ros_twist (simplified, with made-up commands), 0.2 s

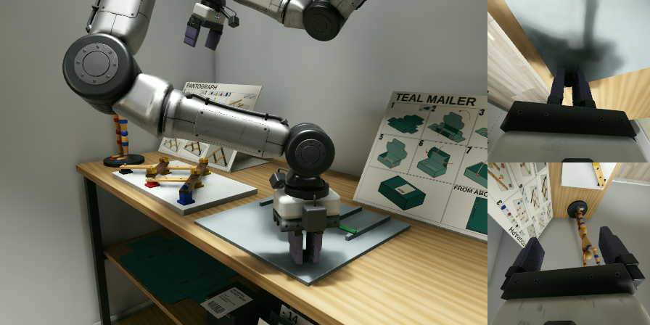R 494 237 396, 15 35 -93, -85 53 6, 94. L -140 31 36, 0 0 -100, 15 -99 0, 17. Camera -702 146 336, 97 -3 -25, -3 -100 -1

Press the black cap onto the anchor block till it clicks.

right_twist: {linear: {x: 0.000, y: 0.000, z: 0.000}, angular: {x: 0.00, y: 0.00, z: 0.00}}
right_gripper: {position: 0.094}
left_twist: {linear: {x: 0.042, y: 0.035, z: 0.096}, angular: {x: -0.01, y: 0.00, z: 0.05}}
left_gripper: {position: 0.000}
